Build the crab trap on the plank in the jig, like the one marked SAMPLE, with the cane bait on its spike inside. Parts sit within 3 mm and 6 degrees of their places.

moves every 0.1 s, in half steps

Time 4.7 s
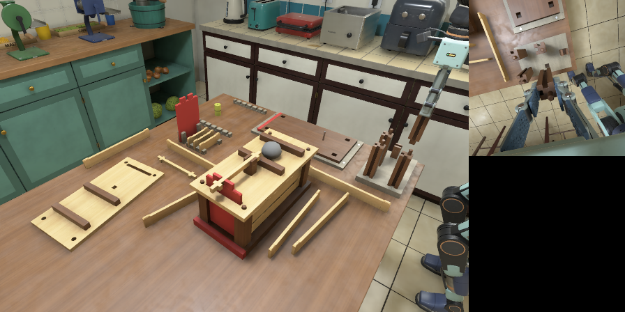C536 R633584435499600500563501578029e712476444

R460446565
R448474581
R445506581
R449530577
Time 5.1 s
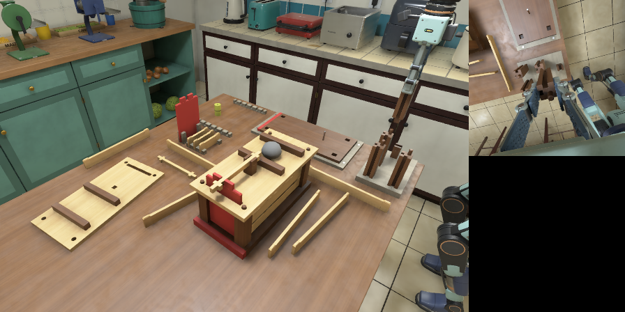C536 R624577449500600500563500578029e706479448

R454552570
R457568564
R460574562
R461576560e446548519
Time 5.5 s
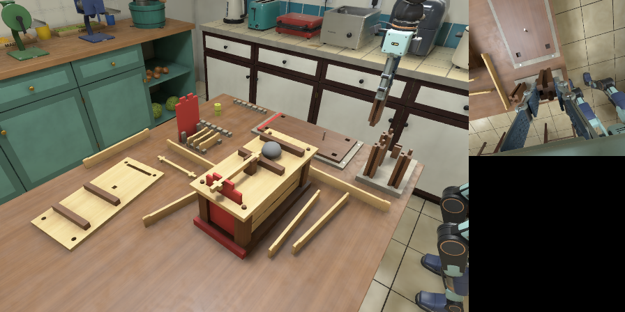C536 R613591466500600500563500578029e694488454

R462574556
R465570550
R474560539
R483546528
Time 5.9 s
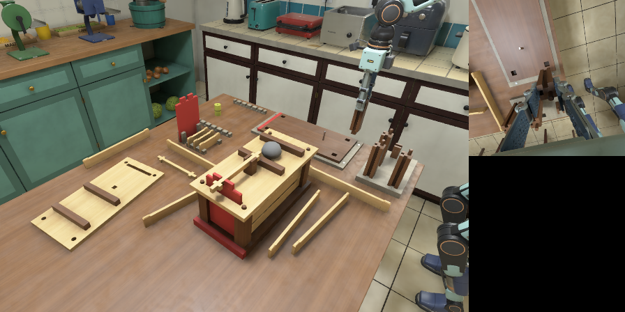C536 R607604476501600500563500578029e684499459

R488532517
R493524510
R497512503
R500504500
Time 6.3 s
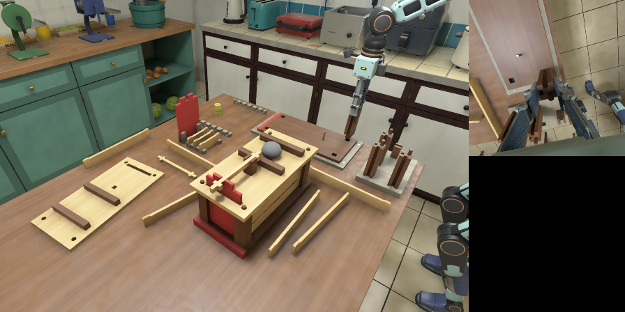C536 R605612479500600500563500578029e681502460

hold
hold
R500504500
R503510500
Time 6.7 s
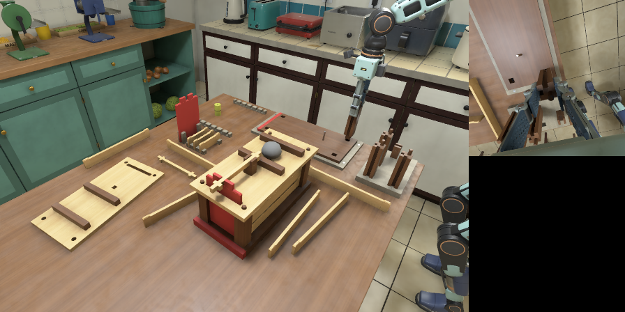C536 R605612479500600500563500578029e681502460

R503514500
R500514500
R500516500
R500520500
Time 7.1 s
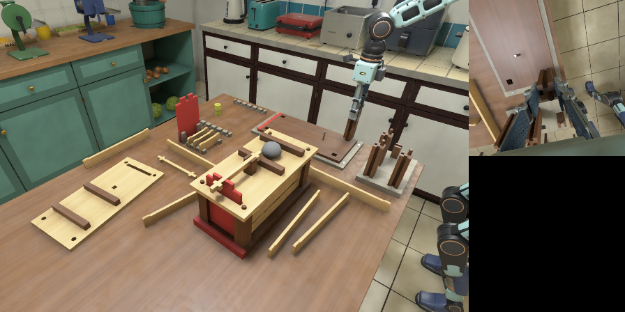C536 R605616479500600500563500578029e680503460

R500520500
R500518500
hold
R500504500
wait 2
